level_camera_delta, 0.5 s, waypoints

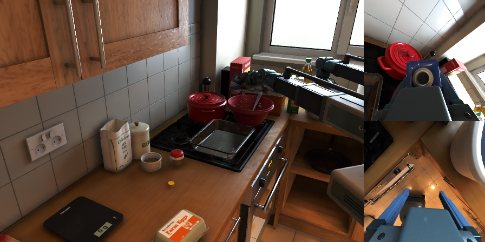R 696 593 1423, 0 100 0, 97 0 25, 80. L 262 443 1407, -38 37 85, 49 -69 52, 54. Camera 718, 0 42 91, 100 1 0

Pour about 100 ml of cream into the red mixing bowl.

R500500500500500500500 L567495574515501469497
